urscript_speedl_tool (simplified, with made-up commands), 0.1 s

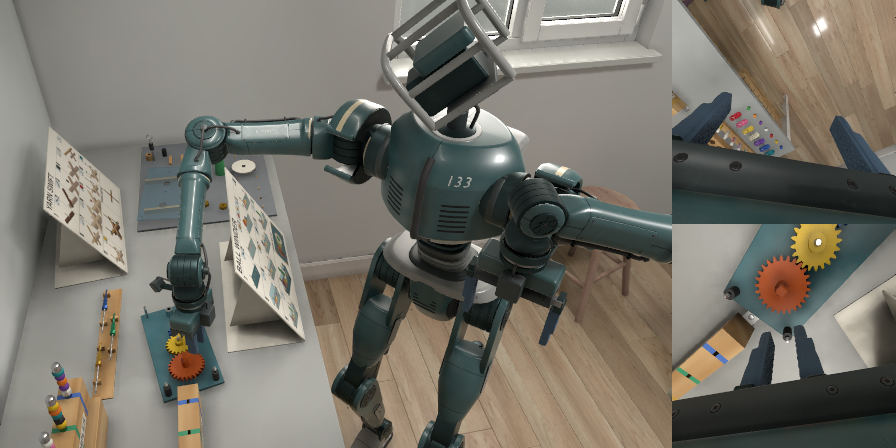R -284 1036 870, -3 100 -3, 24 3 97, 23. L 266 684 627, 0 100 0, 84 0 -54, 110. Base. Camera 1932, 1 63 78, 100 -2 0

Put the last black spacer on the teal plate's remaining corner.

right: speedl(in_tool([0.000, 0.000, 0.000, 0.00, 0.00, 0.00]), a=5)
right: rq_move(201)
left: speedl(in_tool([0.000, 0.000, 0.000, 0.00, 0.00, 0.00]), a=5)
left: rq_move(0)
set_base([-0.081, -0.096, 0.01])
